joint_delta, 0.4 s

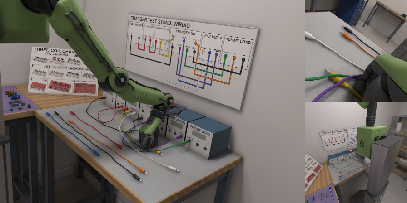R joints 31 14 41 -109 169, 415 -340 -5, -1 -9 -100, -100 -2 2, 6, tips 17 31 106, 18 62 108, 6 43 74, -10 40 66. Torso joints 871. Base. Camera -399 -944 536, 76 58 -31, 63 -77 11

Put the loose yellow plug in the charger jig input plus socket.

R518508458517505501t500500500i500500500m500500500r500500500 B500500500
